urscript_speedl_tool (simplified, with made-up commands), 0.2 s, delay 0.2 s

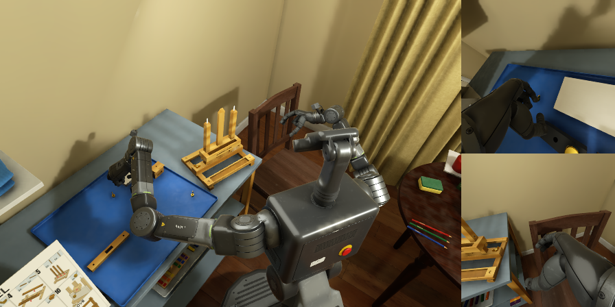R 334 985 1139, -62 76 -21, -33 -1 94, 70, tips 15 4 125, 24 89 126, 6 89 125, -10 40 66, -21 39 60. L -361 1066 853, 6 99 9, 95 -8 29, 15, tips 17 -24 106, 18 -65 107, 6 -43 74, -10 -40 66, -21 -39 59. Base. Camera 1137, 5 72 70, 100 -7 0

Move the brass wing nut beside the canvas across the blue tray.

right: speedl(in_tool([0.000, 0.000, 0.000, 0.00, 0.00, 0.00]), a=5)
right: rq_move(69)
right: set_thumb([0.000, 0.000, 0.000])
right: set_index([0.000, 0.000, 0.000])
right: set_middle([0.000, 0.000, 0.000])
right: set_ring([0.000, 0.000, 0.000])
right: set_little([0.000, 0.000, 0.000])
left: speedl(in_tool([-0.016, -0.062, 0.034, 0.09, -0.10, -0.34]), a=5)
left: rq_move(226)
left: set_thumb([0.004, 0.005, 0.007])
left: set_index([-0.002, -0.020, 0.012])
left: set_middle([-0.002, 0.000, 0.006])
left: set_ring([-0.005, 0.000, 0.008])
left: set_little([0.000, 0.000, 0.000])
set_base([0.000, 0.000, 0.00])
